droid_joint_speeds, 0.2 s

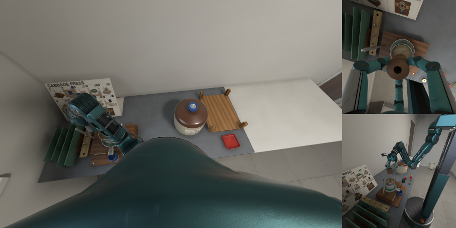R joints -44 30 118 21 -101 158, 392 356 287, 14 14 -98, -22 -96 -17, 46, tips 0 -32 152, 25 15 153, -28 16 152. Torso joints 742. Base. Camera 96 -7 819, 49 -6 -87, -11 -99 0

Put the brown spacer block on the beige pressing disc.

[0.00, 0.06, 0.01, 0.01, -0.06, 0.02, 0.79, 0.000, 0.000, 0.000, 0.000, 0.000, 0.000, 0.000, 0.000, 0.000, -0.086, 0.000, 0.000, 0.00]
